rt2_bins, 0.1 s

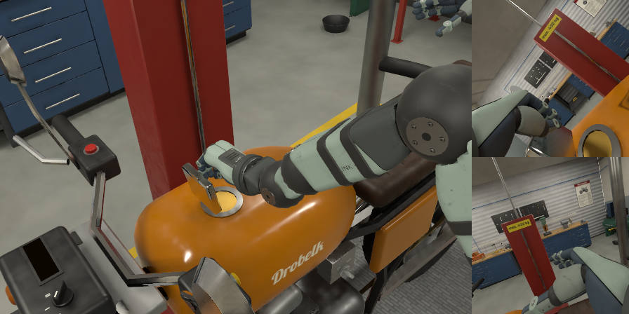R 504 -187 1336, 55 76 -36, 82 -56 6, 81, tips 13 -10 103, 18 89 104, 3 90 105, -11 90 102. L 634 235 1147, 55 2 -83, -83 -2 -55, 0, tips 12 -34 104, 18 -42 105, 3 -41 105, -10 -42 102. Camera 105 602 1719, 60 -47 -64, -66 -75 -6

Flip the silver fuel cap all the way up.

0 128 126 128 128 128 128 0 128 128 128 128 128 128 128 128 128 128 128 128 128 128 129 128 128 128 255 128 128 128 128 128 128 128 128 128 128 128 128
